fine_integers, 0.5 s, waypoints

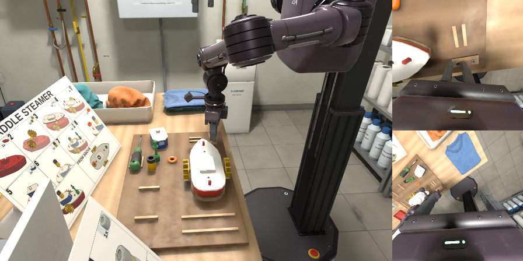R 396 -152 437, 0 0 -100, -53 -85 0, 110. L 377 89 49, 0 0 -100, -25 -97 0, 22. Base. Camera 498 950 615, -6 -84 -53, -100 7 0
39600,-15212,43679,-30201,8637,49,11000,37740,8930,4875,-31149,4025,79,2191,0,0,0

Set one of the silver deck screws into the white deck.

39596,-15213,43676,-30212,8640,43,11000,37746,8923,4041,-31155,4019,65,2191,-3,-3,1
